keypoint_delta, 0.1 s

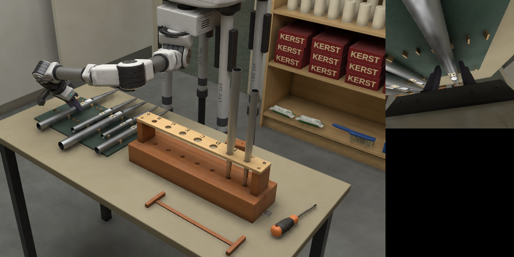R -456 897 1671, 33 85 41, -78 0 62, 42. Base. Camera 933, 1 51 86, 100 -1 0

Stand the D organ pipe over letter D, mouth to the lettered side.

R500508500500501500500501500 B500500500
